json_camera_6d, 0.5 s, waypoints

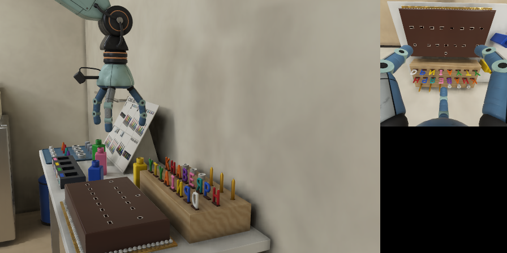R -192 -11 942, -2 99 16, 6 -16 98, 122, tips 0 -69 147, 60 35 147, -60 35 147. Base. Camera 433, 2 -98 -17
{"arm": {"position": [-0.192, -0.011, 0.942], "rotation": [-0.998, -0.032, 0.056, 0.061, -0.162, 0.985], "gripper": 0.122, "thumb": [0.000, -0.069, 0.147], "index": [0.060, 0.035, 0.147], "middle": [-0.060, 0.035, 0.147]}, "base": [0.000, 0.000, 0.000]}

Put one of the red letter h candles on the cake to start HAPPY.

{"arm": {"position": [-0.192, -0.012, 0.951], "rotation": [-0.997, -0.036, 0.071, 0.076, -0.170, 0.982], "gripper": 0.122, "thumb": [0.000, -0.068, 0.147], "index": [0.060, 0.035, 0.147], "middle": [-0.060, 0.035, 0.147]}, "base": [0.000, 0.000, 0.000]}
